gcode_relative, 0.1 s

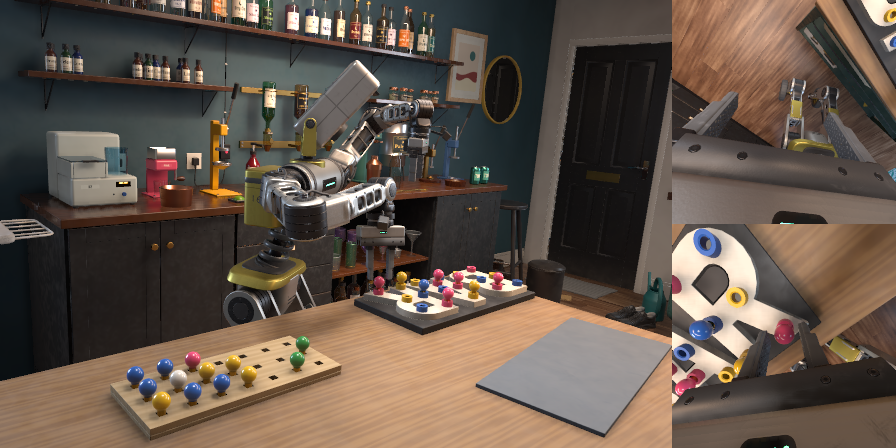R 328 -218 84, 9 -12 -99, -86 -52 -1, 37. L 314 254 284, 0 0 -100, 0 -100 0, 110. Base. Camera 619 -1512 473, -30 93 -20, 95 31 6

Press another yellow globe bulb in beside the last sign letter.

T1 G91 G1 X-1.1 Y-14.4 Z9.3
